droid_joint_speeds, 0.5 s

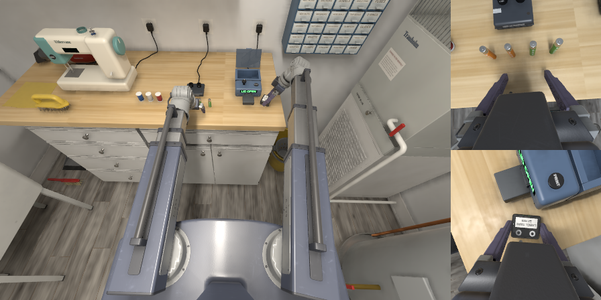R joints 10 144 144 24 -84 -76, 770 -196 18, 18 38 -91, 91 -42 0, 60. L joints 0 34 62 0 -59 0, 668 170 30, 51 0 -86, 0 -100 0, 80. Torso joints 676. Camera 30 2 682, 54 1 -84, 3 -100 0

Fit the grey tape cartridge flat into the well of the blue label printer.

[0.00, 0.000, 0.000, 0.00, 0.00, 0.00, 0.34, 0.00, 0.000, 0.000, 0.00, 0.00, 0.00, 0.00, 0.037]
